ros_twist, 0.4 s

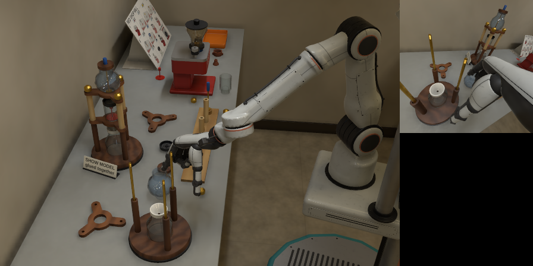R 568 311 199, 17 31 -94, 90 -43 2, 97, tips 22 -15 175, 22 143 178, 9 62 106, -14 57 94, -30 55 84. Base. Camera 75 1395 1244, 29 -75 -59, -93 -36 -1

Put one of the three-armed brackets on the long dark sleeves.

twist: {linear: {x: 0.007, y: -0.009, z: 0.002}, angular: {x: -0.02, y: 0.01, z: 0.00}}
gripper: {position: 0.096}
thumb: {thumb_x: -0.001, thumb_y: 0.006, thumb_z: 0.001}
index: {index_x: -0.001, index_y: -0.005, index_z: 0.001}
middle: {middle_x: 0.000, middle_y: 0.000, middle_z: 0.000}
ring: {ring_x: 0.000, ring_y: 0.000, ring_z: 0.000}
little: {little_x: 0.000, little_y: 0.000, little_z: 0.000}
cmd_vel: {linear: {x: 0.000, y: 0.000}, angular: {z: 0.000}}
